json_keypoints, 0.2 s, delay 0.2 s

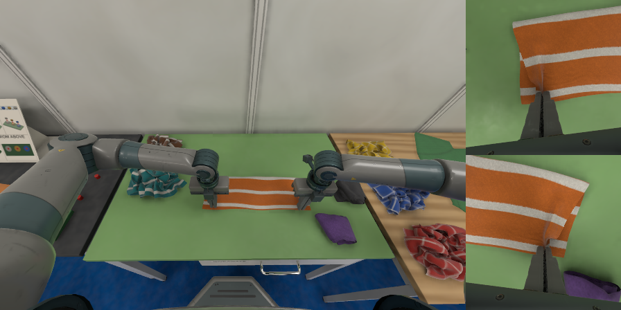R 439 -272 823, 0 0 -100, 1 -100 0, 2. L 448 78 822, 1 0 -100, 1 -100 0, 3. Base. Head 0 48. Camera 134 -1 1468, 67 0 -75, 0 -100 0
{"right": {"points": [439.1, -271.4, 942.7, 438.8, -260.4, 822.7, 439.1, -282.8, 822.7]}, "left": {"points": [447.1, 77.9, 942.0, 448.1, 66.6, 822.0, 447.9, 89.2, 822.0]}, "base": [0.0, 0.0, 0.000], "head": [0.001, 0.838]}

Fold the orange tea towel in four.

{"right": {"points": [437.9, -271.5, 939.5, 437.7, -261.8, 819.5, 437.9, -281.8, 819.5]}, "left": {"points": [446.2, 78.3, 938.8, 447.0, 68.3, 818.8, 446.9, 88.3, 818.8]}, "base": [0.0, 0.2, 0.000]}
